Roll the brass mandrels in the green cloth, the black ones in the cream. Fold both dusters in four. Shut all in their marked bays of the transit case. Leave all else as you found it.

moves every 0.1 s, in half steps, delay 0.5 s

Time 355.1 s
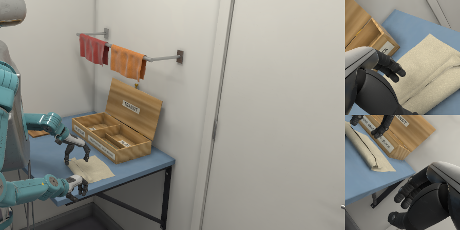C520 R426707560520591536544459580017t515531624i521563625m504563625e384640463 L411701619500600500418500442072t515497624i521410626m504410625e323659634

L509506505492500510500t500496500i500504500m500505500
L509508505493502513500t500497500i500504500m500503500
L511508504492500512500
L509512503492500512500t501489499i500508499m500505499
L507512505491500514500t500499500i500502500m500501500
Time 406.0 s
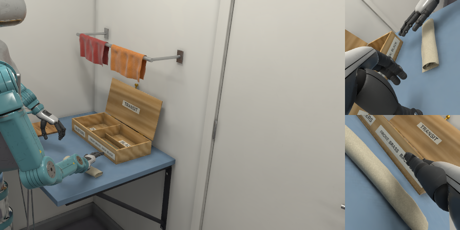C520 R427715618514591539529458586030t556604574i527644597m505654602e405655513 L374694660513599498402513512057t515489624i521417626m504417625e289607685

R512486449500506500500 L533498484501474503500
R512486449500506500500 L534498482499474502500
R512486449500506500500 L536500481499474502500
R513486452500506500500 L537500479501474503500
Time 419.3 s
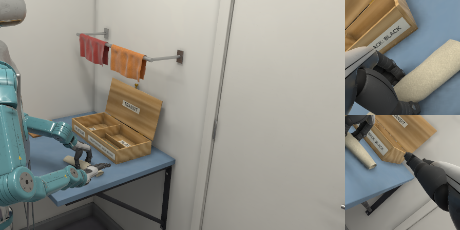C520 R439703572519591537540458582030t556604574i527644597m505654602e402642471 L415712630500600500442500419032t516479625i521431625m504432625e332658635

hold
hold
Lt503464487m500512496
Li499523493
Lt503464488
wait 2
Lt503465488i500522493
L500500500t503466489
Lt502466489
L500498500i499521493
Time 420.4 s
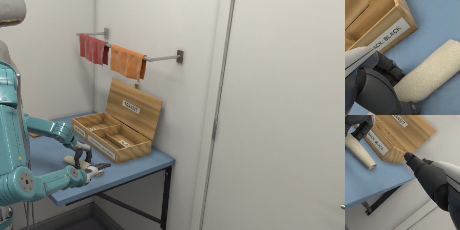C520 R439703572519591537540458582030t556604574i527644597m505654602e402642471 L415712630500600500442500419032t516479625i521431626m504432625e332658635

L500496500
L500494500t502467489
L500492500m501511497
L500490500
L502488501t502467490
L502488501
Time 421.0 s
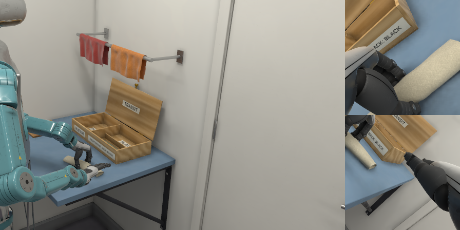C520 R439703572519591537540459582030t556604574i527644597m505654602e402642471 L415712630500600500442500419032t516479625i522431626m504432625e332658635

L502488501i499520494
L500488500t502468490
L500486500
L500488500t502470491i498519494
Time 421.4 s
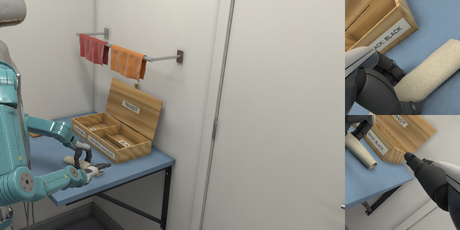C520 R439703572519591537540459582030t556604574i527644597m505654602e402642471 L415711630499600500442500419032t516479625i522431626m504432626e331658635

hold
hold
hold
hold
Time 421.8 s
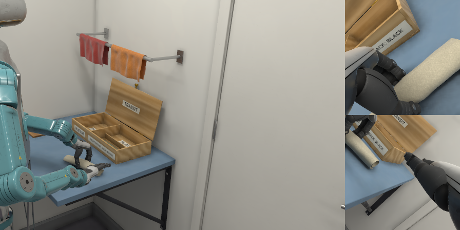C520 R439703572519591537540459582030t556604574i527644597m505654602e402642471 L415709630500600500442500419032t516479625i522431626m505432626e331658635

hold
hold
Lt502466489i499521493m500512495
Lt503461487i499525492m500514495
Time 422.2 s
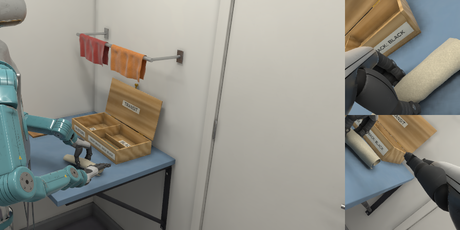C520 R439703572519591537540459582030t556604574i527644597m505654602e402642471 L415708630500600500442500419032t516479625i521431626m505432626e331658635

Lt503461486i499525491
hold
L501494498
L501492498
L500492500
L500492500t503460485
L500490500
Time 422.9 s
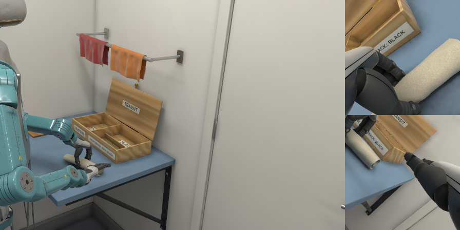C520 R439703572519591537540459582030t556604574i527644597m505654602e402642471 L415708630500600500442500419032t516479625i521431626m504432626e331658635

L500488500
L500488500i500526491
L500486500
L500484500
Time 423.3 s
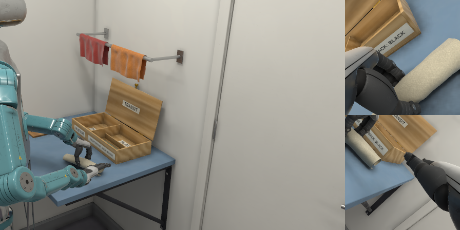C520 R439703572519591537540459582030t556604574i527644597m505654602e402642471 L415708630500600500442500419032t516479625i520431626m504432626e332658635

L498484499
L498486499t503461486i499525491
L500486500
L500488500
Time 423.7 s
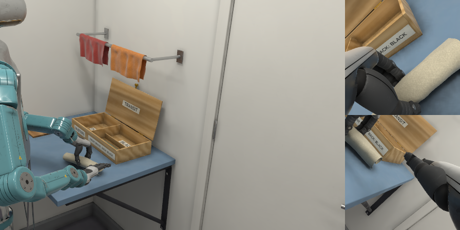C520 R439703572519591537540459582030t556604574i527644597m505654602e402642471 L415706630500600500442500419032t516479625i520431626m504432626e332658635

L500490500
L500492500t503462487i498524492
L500492500
hold
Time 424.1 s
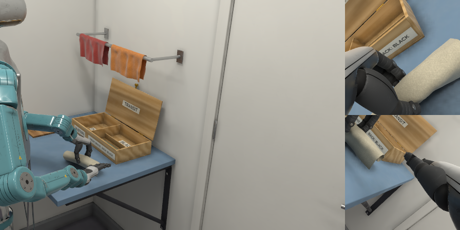C520 R439703572519591537540459582030t556604574i527644597m505654602e402642471 L415704630500600500442500419032t516479625i522432626m504432626e332658635

hold
hold
Lt502463487i498523492
hold
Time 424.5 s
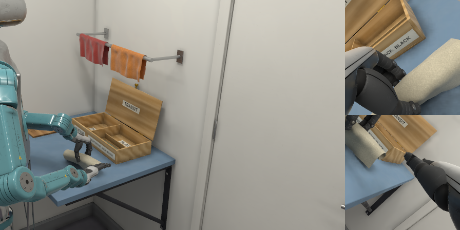C520 R439703572519591537540459582030t556604574i527644597m505654602e402642471 L415702630500600500442500419032t516479625i522432626m504432626e332658635

Lm500513495
hold
hold
L500488500
L500474500
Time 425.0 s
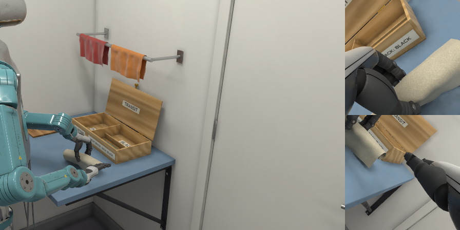C520 R439703572519591537540459582030t556604574i527644597m505654602e402642471 L415702630500600500442500419032t516479625i522432626m504432626e332658635

L502466501
L503464503
L504462506
L504460508e511496512
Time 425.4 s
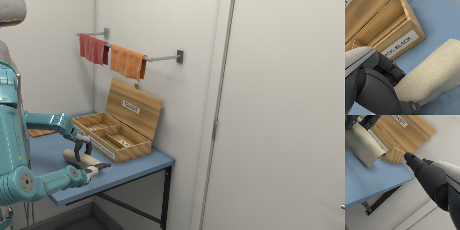C520 R439703572519591537540459582030t556604574i527644597m505654602e402642471 L415702630500600500442500419032t516479625i521432626m504432626e332658635

L505462510e512494513
L507468511e511494510
L508472513501502498500e509496512
L509472516503504497500
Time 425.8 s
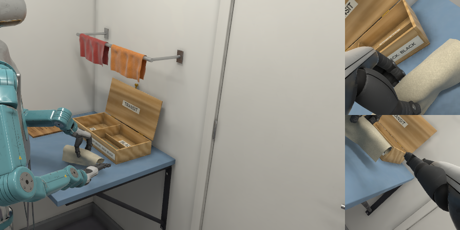C520 R439703572519591537540459582030t556604574i527644597m505654602e402642471 L416695630500600500442500419032t516479625i521432626m504432626e333658636

L509474522505506498500
L513476528505506498500
L515476535504506495500
L518476540504506495500
